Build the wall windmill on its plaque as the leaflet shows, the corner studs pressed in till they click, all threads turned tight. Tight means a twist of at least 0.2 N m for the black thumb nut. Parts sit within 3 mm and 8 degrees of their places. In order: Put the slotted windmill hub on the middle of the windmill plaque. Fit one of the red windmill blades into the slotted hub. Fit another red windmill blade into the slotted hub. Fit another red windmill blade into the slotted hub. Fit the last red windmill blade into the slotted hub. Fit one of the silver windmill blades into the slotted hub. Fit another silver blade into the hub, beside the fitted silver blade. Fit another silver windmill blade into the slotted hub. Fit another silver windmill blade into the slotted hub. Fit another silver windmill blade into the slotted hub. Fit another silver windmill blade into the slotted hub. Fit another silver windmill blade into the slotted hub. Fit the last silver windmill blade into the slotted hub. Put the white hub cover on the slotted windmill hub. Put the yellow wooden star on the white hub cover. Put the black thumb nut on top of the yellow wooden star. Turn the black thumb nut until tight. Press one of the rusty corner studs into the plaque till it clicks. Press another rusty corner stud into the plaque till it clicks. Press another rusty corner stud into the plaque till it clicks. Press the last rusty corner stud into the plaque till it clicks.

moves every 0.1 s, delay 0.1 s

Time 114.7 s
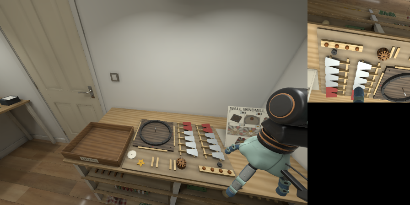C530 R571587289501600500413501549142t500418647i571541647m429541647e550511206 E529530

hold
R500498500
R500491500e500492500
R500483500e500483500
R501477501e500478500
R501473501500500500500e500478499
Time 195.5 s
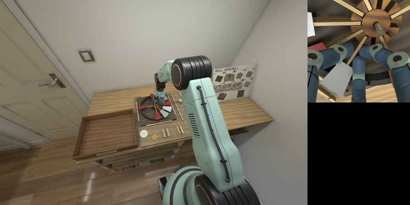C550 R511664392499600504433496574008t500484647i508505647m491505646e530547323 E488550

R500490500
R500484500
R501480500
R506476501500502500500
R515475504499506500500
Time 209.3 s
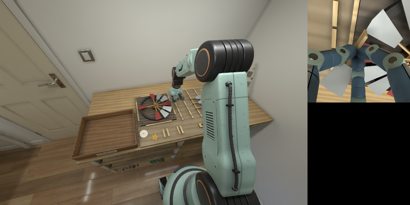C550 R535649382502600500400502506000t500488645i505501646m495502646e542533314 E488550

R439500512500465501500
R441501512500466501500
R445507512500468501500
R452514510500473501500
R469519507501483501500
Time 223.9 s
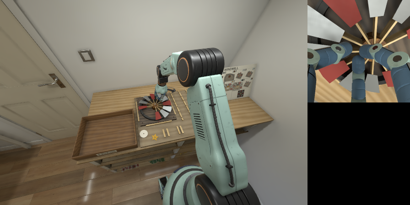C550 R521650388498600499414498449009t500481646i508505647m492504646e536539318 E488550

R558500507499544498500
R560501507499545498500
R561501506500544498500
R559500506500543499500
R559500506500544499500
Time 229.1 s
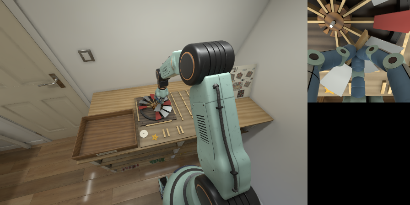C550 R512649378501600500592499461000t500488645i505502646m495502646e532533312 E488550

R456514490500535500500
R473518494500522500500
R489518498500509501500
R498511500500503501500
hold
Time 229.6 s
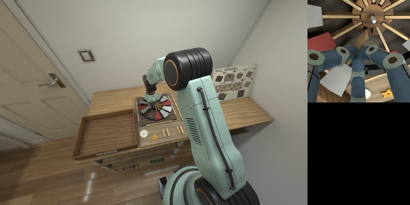C550 R496656374501600500568499426000t500488645i505502646m495502646e522537313 E488550

hold
R500501500500499501500
R500502500
R500502500499499501500
R500503500
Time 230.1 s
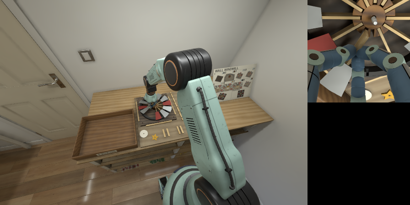C550 R495657374500600500568500427000t500488645i505502646m495502646e522538314 E488550

R500505500
R500506500
R500507500
R501508501
R500510501
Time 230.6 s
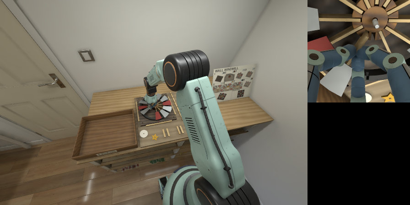C550 R495660375499600499568500427000t500488645i505502646m495502646e522540315 E488550

R500511500
R500507500
hold
hold
Rt500505496i485492488m515492489
Rt500492500i504503501m497503501
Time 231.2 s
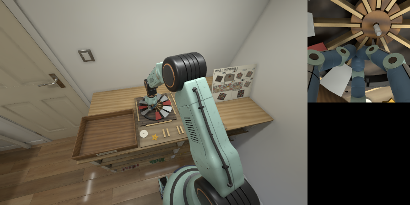C550 R496664375499600499568500427000t500488645i505502646m495502646e521542317 E488550

Rt500489500
Rt500490500
Rt500498500i502502500
Rt500505501i502502500
Rt500511500
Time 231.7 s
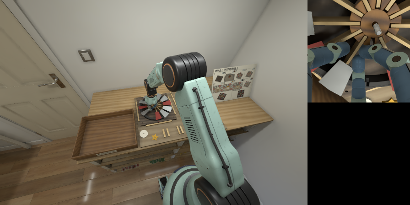C550 R496664375499600499568500427011t500479645i508505647m492505647e521542317 E488550

Rt500509500
Rt500502500i502500501
Rt500498500i502498501
Rt500496499i502497501m498500499
Ri501496501m499500499
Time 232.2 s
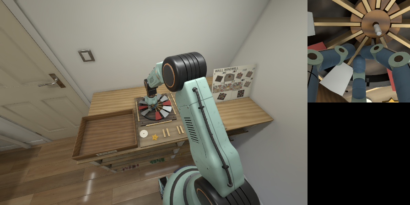C550 R496664375499600499568500427007t500485646i509506647m492505647e521542317 E488550

Rt500499500i501496501
Ri501496500
Ri502497499m500500501
R500496500i502499498
R500491500i503501498
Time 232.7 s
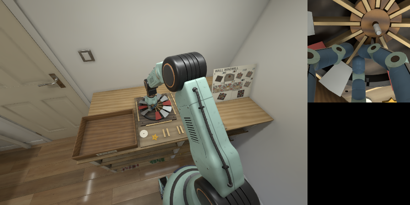C550 R496664375499600499568500427008t500483645i508503647m491505646e521542317 E488550

R500485500i503504499
R501480501500498499500i500503501
R508475503500493499500t500499501
R517472507500486500500t500498501i498500501
R534482512500474500500
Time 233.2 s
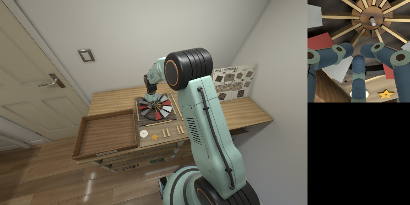C550 R497654375500600500572500430010t500483646i510505646m491505647e524537313 E488550

R549493518500462500500
R556499521500457500500
R556500521500456500500
R555500520500456500500
R556500521501455500500
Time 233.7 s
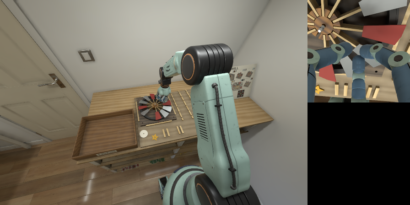C550 R522650384500600499600500490010t500481646i509505646m491505647e536536316 E488550

R555501521501456500500
R555500520500456500500
R555500520500456499500
R555500521501456499500
R555501521501455500500
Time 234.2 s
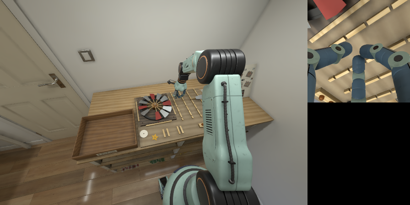C550 R556649397501600499568500573010t500481646i509505646m491505647e553543323 E488550

R556501520500455500500
R555502520500456499500
R553506520501458499500
R543521516501466500500
R529534511500476500500
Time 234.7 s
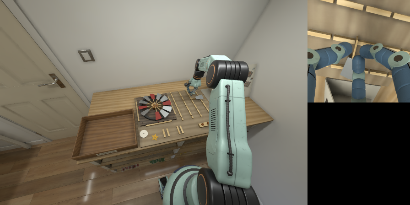C550 R583651406501600499501501600010t500481646i509505646m491505647e565554329 E488550

R515533506500487499500
R504523502
R500511500501499499500
R499504499
hold
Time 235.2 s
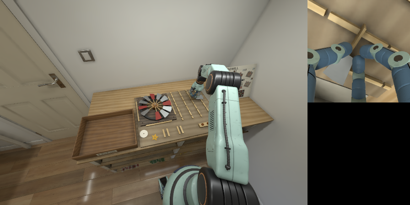C550 R591664409501600499478501598010t500481646i509505646m491505647e570567333 E488550

hold
R500505501500501500500
R500511501
R500513501
R500511500
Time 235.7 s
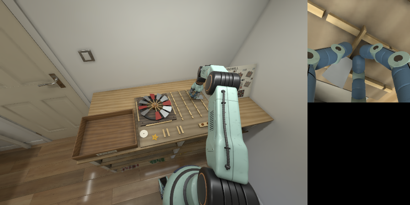C550 R591666409501600499479501598010t500481646i509505646m491505647e570568333 E488550

R500507499
hold
hold
R500500500t500505500i496498500m505497499
hold
R500500499t500505500i496498500
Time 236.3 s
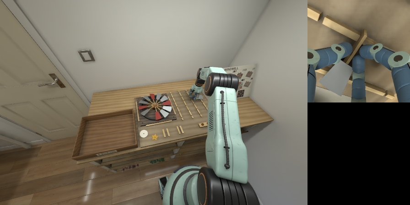C550 R591670409501600500479501598008t500482646i508505646m492504647e570570334 E488550

Ri496498500
R500500499t500509496i488493492m513493492
Rt500518489i477487481m524486481
Rt500525484i469483471m532482471
R500499500t500523485
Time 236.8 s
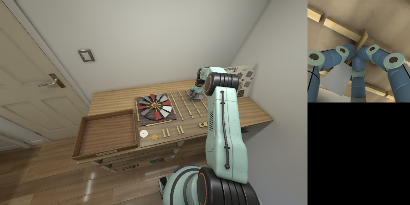C550 R591670409501600500479501598000t500487646i505502646m494502647e570569334 E488550

R500492500t500523485
R500483500
R499468499500501500500
R494457497500504500500
R479460491500514500500
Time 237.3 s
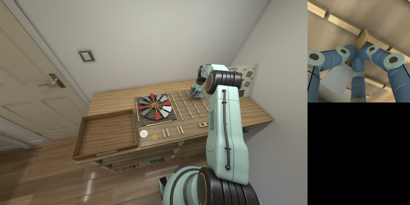C550 R591659409501600500480500598000t500488645i505502646m495502646e569561331 E488550

R463470485500524500500
R452484480499531500500
R448495478499534501500
R447500478500536501500
R446500477500537500500
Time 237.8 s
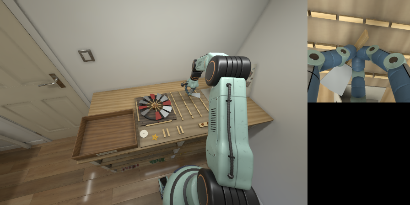C550 R571649401501600500524500597000t500488645i505502646m495502646e559546325 E488550

R446500478500536500500
R446500478500536500500
R448500478500536501500
R446500477500537501500
R447499478500536501500
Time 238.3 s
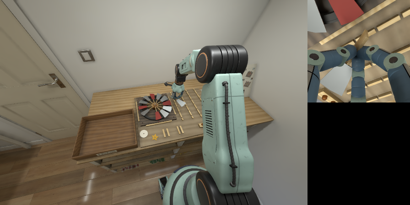C550 R539649387501600501584499554000t500488645i505502646m495502646e542535316 E488550

R447499478500536501500
R446500478499536501500
R449502479499535500500
R452508480500533500500
R459515483500528501500
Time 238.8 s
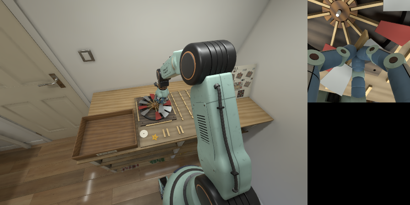C550 R513649377501600500600499497000t500488645i505502646m495502646e531532311 E488550

R476518490500517501500
R491517496500507500500
R499511499
R500503500500500501500
hold
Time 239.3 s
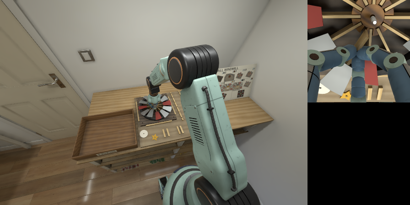C550 R501657372501600500595499470000t500488645i505502646m495502646e525535312 E488550

hold
R500501500498500499500
R499501500496500498500
R499502501497500498500
R500503501
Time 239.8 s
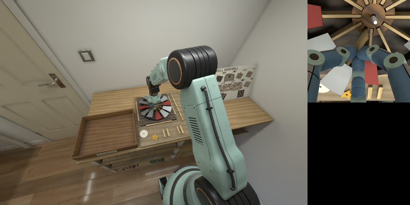C550 R501657372502600497595498470000t500488645i505502646m495502646e524536313 E488550

R500505500
R500506500
R500507500
R501508500
R501510500500499500500
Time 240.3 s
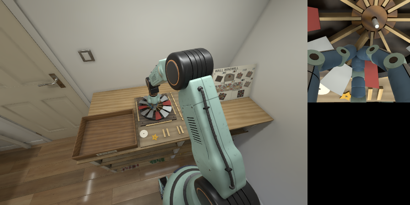C550 R501660372503600496595496470000t500488645i505502646m495502646e524538315 E488550

R500510500
R500506500
hold
hold
Rt500506496i486493490m515492489
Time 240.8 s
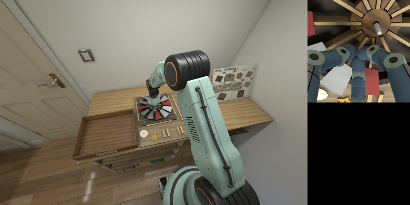C550 R501663372503600496596496471000t500488645i505502646m495502646e523540316 E488550

Rt500489500i504503501m497503501
Rt500491498
Rt500491497
Rt500497500
Rt500502502i502503501
Rt500508503i503504501
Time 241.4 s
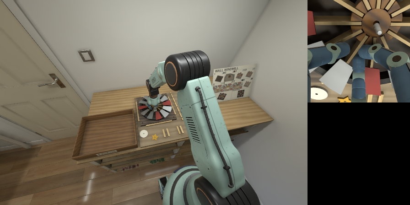C550 R501663372503600496596496471010t500478643i508504646m492505647e523540316 E488550

Rt500508503i504505502
Rt500504501i505505502
Rt500499500
Rt500497499i505504503
Ri505503503
